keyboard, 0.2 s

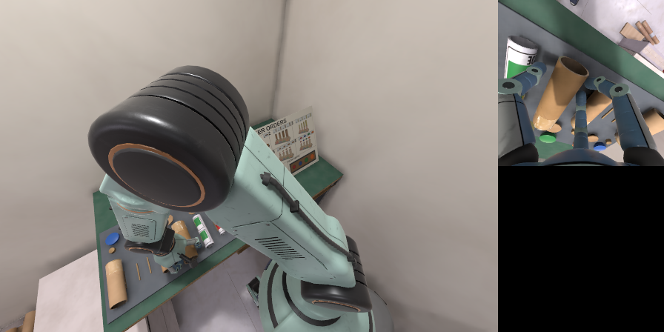R -237 651 124, -1 100 0, -83 -1 -55, 48, tips 0 -65 147, 13 8 147, -13 8 147. Base. Camera 700, 0 77 63, 100 0 0

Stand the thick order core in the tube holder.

> d1 f7 x1
